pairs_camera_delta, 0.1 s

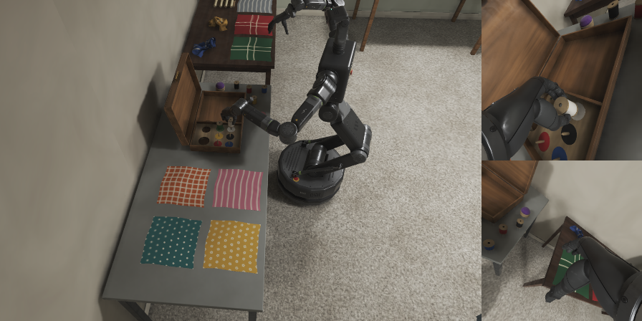R 250 -851 2219, 1 63 78, -99 -12 12, 96, tips 15 -12 123, 21 106 124, 4 106 125, -13 107 122, -28 104 102. L -62 -237 2023, 2 62 78, 71 54 -45, 28, tips 14 -24 124, 24 -68 125, 6 -66 125, -10 -43 56, -22 -42 51. Base. Camera 2336, -2 -62 -78

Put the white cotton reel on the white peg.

R: position x=+0 y=+0 z=+0 | L: position x=+0 y=+3 z=+4 rotation rx=-0.1 ry=+0.0 rz=+0.1 grip=-15 thumb thumb_x=+3 thumb_y=-24 thumb_z=-7 index index_x=-2 index_y=+12 index_z=-4 middle middle_x=+0 middle_y=+11 middle_z=-5 ring ring_x=+0 ring_y=+0 ring_z=+0 little little_x=+1 little_y=+1 little_z=+1
